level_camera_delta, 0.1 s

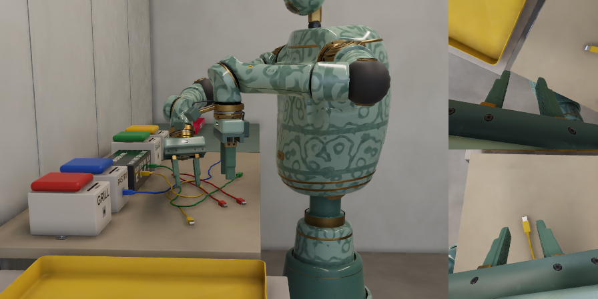R -97 335 1333, 13 86 -49, -97 1 -25, 42. L 7 259 1133, -1 100 0, -20 0 98, 42. Base. Camera 443, 0 18 98, 100 0 0

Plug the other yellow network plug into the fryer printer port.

R501516500500500500488 L500500500 B500500500
